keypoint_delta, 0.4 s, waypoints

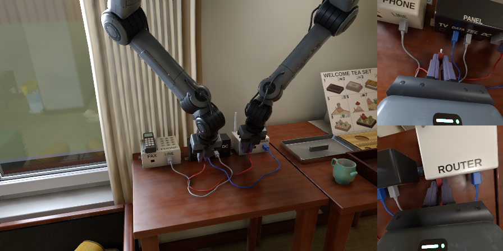R 211 504 944, -8 91 41, 98 0 20, 14. L 31 474 834, -10 86 50, 98 0 20, 12. Base. Camera 545, -2 39 92, 100 4 0

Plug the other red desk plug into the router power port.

R501496497490501497508501501 L502500500489500498512500503
